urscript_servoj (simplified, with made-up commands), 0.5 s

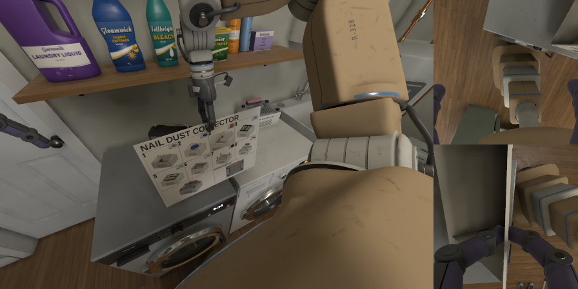R joints 144 32 -131 102 -75 47 -13, 351 -298 369, -12 4 -99, -94 31 12, 0, tips 0 -6 145, 0 7 146. L joints 156 -10 -146 72 -34 80 -88, 398 95 486, 0 0 -100, 0 -100 0, 126, tips 0 75 146, 0 -74 147. Torso joints 622. Base. Head -45 44. Camera 74 -60 646, 51 -51 -70, -71 -71 0
right: servoj([2.5048, 0.5507, -2.2895, 1.7810, -1.3174, 0.8274, -0.2312])
right: rq_move(255)
right: set_thumb([0.000, -0.006, 0.145])
right: set_index([0.000, 0.007, 0.146])
left: servoj([2.7201, -0.1807, -2.5532, 1.2629, -0.5859, 1.3993, -1.5441])
left: rq_move(0)
left: set_thumb([0.000, 0.075, 0.146])
left: set_index([0.000, -0.074, 0.147])
set_torso([0.622])
set_base([0.000, 0.000, 0.0000])
set_head([-0.7841, 0.7687])

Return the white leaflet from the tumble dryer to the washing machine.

right: servoj([2.5060, 0.5485, -2.2885, 1.7795, -1.3184, 0.8291, -0.2311])
right: set_thumb([0.000, 0.016, 0.131])
right: set_index([0.000, -0.027, 0.122])
left: servoj([2.7201, -0.1792, -2.5536, 1.2643, -0.5858, 1.3982, -1.5447])
set_base([-0.047, -0.124, -0.0020])
